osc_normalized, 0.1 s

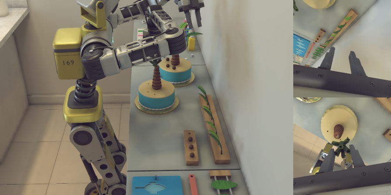R 301 97 275, 0 -1 -100, 66 -75 1, 37. L 493 153 394, 16 -45 -88, 94 34 0, 37. Base. Camera 135 -1393 1001, 7 84 -54, 100 -9 -1

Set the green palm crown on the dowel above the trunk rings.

[0.001, 0.010, 0.006, 0.000, 0.000, 0.000, 0.35, 0.000, 0.000, 0.000, 0.000, 0.000, 0.000, 0.32, 0.000, 0.000, 0.000]
